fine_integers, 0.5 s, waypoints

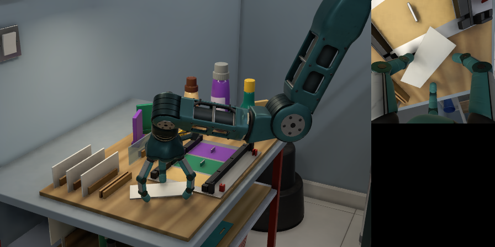R 471 -60 893, 0 -1 -100, -8 100 -1, 91, tips 0 -54 152, 46 27 153, -46 27 153. Base. Camera 489 1038 1519, -6 -92 -38, -100 6 0
47054,-6011,89290,-1313,31380,-107,9062,0,-5406,15234,4641,2680,15296,-4605,2659,15298,0,0,0

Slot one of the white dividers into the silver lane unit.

47001,-4969,88958,-1325,31388,-86,9100,0,-5373,15273,4606,2671,15307,-4564,2647,15272,0,0,2
